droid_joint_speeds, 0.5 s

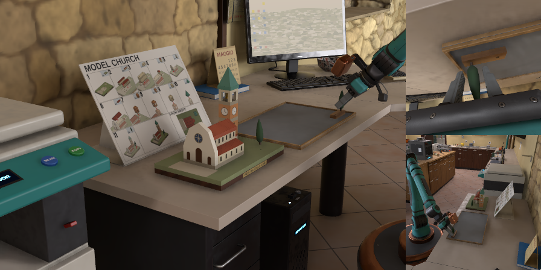R joints 76 -11 137 55 33 -85, 283 -474 48, 56 -36 -75, 55 84 0, 35. Camera 693 1395 535, 4 -95 -31, -100 -4 -1

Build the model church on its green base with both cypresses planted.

[0.00, 0.00, 0.00, -0.01, 0.00, 0.01, 0.74]
